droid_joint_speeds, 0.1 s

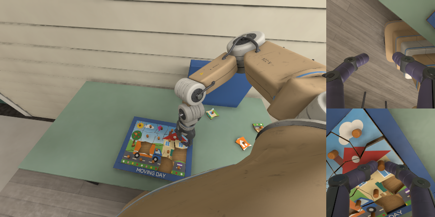R joints 83 38 -115 126 -69 -22 -12, 258 -252 53, 0 0 -100, -99 -12 0, 7, tips 0 -11 146, 0 13 147. L joints 143 41 -122 124 -73 34 -105, 319 289 327, 0 -1 -100, -4 -100 1, 35, tips 0 26 146, 0 -26 146. Torso joints 504. Base. Head -31 52. Camera 85 -39 627, 53 -32 -78, -52 -85 0

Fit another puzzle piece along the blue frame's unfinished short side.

[-0.08, -0.01, -0.02, -0.07, 0.05, -0.06, -0.07, 1.00, 0.000, 0.000, 0.000, 0.000, 0.000, 0.000, 0.00, 0.00, 0.00, 0.00, 0.00, 0.00, 0.00, 0.72, 0.000, 0.000, 0.000, 0.000, 0.000, 0.000, 0.000, 0.000, 0.000, 0.00, 0.00, 0.00]
